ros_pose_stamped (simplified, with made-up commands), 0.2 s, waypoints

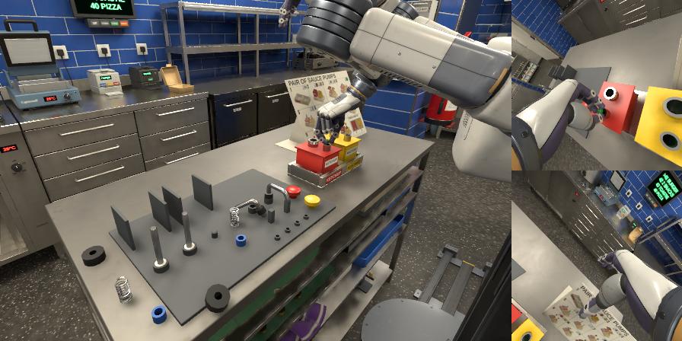R 623 -125 445, 0 0 -100, 100 0 0, 96, tips 15 -12 123, 21 106 124, 4 106 125, -13 107 122, -28 104 102. L 442 30 141, 0 0 -100, -86 -51 0, 5, tips 14 -36 124, 25 -56 126, 6 -56 125, -10 -43 56, -22 -42 51. Base. Camera 233 792 421, 46 -77 -45, -86 -51 0
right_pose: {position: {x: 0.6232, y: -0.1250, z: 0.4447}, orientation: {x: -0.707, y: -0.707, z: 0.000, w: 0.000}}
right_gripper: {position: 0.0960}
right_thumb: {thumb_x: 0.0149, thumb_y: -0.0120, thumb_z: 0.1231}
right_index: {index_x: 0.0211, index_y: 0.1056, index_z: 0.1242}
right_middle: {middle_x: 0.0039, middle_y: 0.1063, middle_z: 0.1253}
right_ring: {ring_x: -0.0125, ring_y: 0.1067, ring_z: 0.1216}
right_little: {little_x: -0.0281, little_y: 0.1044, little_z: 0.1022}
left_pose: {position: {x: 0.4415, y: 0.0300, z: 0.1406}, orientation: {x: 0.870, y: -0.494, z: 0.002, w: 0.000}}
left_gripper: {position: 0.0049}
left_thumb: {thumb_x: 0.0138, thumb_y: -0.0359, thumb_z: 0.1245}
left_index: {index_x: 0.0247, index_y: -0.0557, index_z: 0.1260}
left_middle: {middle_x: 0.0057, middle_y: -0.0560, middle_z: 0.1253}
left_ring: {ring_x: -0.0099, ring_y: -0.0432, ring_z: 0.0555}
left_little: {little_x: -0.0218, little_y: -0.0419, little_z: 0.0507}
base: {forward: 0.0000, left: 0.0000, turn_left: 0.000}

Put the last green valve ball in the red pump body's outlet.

right_pose: {position: {x: 0.6227, y: -0.1249, z: 0.4450}, orientation: {x: -0.707, y: -0.707, z: 0.000, w: 0.000}}
left_pose: {position: {x: 0.4405, y: 0.0297, z: 0.1406}, orientation: {x: 0.869, y: -0.494, z: 0.002, w: 0.001}}
left_gripper: {position: 0.0047}
left_thumb: {thumb_x: 0.0138, thumb_y: -0.0349, thumb_z: 0.1245}
left_index: {index_x: 0.0247, index_y: -0.0567, index_z: 0.1260}
left_middle: {middle_x: 0.0057, middle_y: -0.0570, middle_z: 0.1253}
left_ring: {ring_x: -0.0103, ring_y: -0.0428, ring_z: 0.0557}
left_little: {little_x: -0.0214, little_y: -0.0417, little_z: 0.0510}
